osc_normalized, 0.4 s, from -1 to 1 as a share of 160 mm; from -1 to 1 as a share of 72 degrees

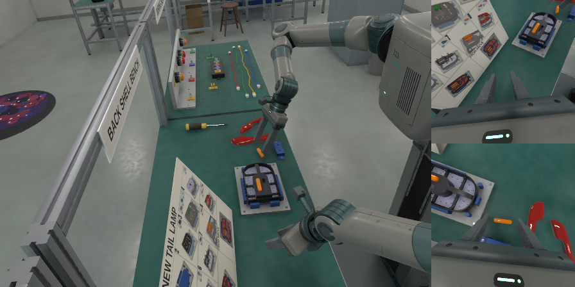R 506 -225 906, 40 9 -91, 21 -98 0, 78. L 549 289 974, 36 -47 -81, -79 -61 0, 40. Base. Camera 671 804 1705, 2 -80 -60, -99 5 -10

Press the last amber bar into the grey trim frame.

[0.017, -0.001, -0.166, 0.000, 0.000, 0.000, -0.22, 0.000, 0.000, 0.000, 0.000, 0.000, 0.000, 0.38, 0.000, 0.000, 0.000]
